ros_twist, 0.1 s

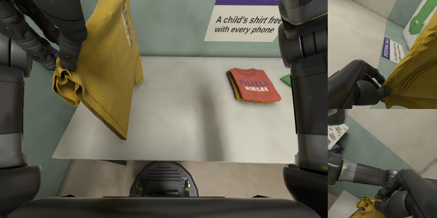R 266 134 377, 0 37 -93, 2 93 37, 1, tips 15 36 125, 22 52 126, 5 52 126, -13 47 122, -27 49 109. L 691 149 377, 47 -33 -82, -3 92 -39, 0, tips 17 -45 125, 20 -60 125, 1 -49 127, -12 -47 122, -27 -50 109. Base. Head 0 50. Camera 143 1 460, 52 0 -85, 0 -100 0

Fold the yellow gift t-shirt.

right_twist: {linear: {x: -0.004, y: -0.078, z: -0.004}, angular: {x: -0.07, y: 0.00, z: 0.00}}
right_gripper: {position: 0.000}
right_thumb: {thumb_x: 0.000, thumb_y: 0.000, thumb_z: 0.000}
right_index: {index_x: 0.000, index_y: 0.000, index_z: 0.000}
right_middle: {middle_x: 0.000, middle_y: 0.000, middle_z: 0.000}
right_ring: {ring_x: 0.000, ring_y: 0.000, ring_z: 0.000}
right_little: {little_x: 0.000, little_y: 0.000, little_z: 0.000}
left_twist: {linear: {x: 0.003, y: -0.077, z: -0.003}, angular: {x: 0.00, y: 0.00, z: 0.00}}
left_gripper: {position: 0.000}
left_thumb: {thumb_x: 0.000, thumb_y: 0.000, thumb_z: 0.000}
left_index: {index_x: 0.000, index_y: 0.000, index_z: 0.000}
left_middle: {middle_x: 0.000, middle_y: 0.000, middle_z: 0.000}
left_ring: {ring_x: 0.000, ring_y: 0.000, ring_z: 0.000}
left_little: {little_x: 0.000, little_y: 0.000, little_z: 0.000}
cmd_vel: {linear: {x: 0.000, y: 0.000}, angular: {z: 0.00}}
head: {pan: 0.00, tilt: 0.00}
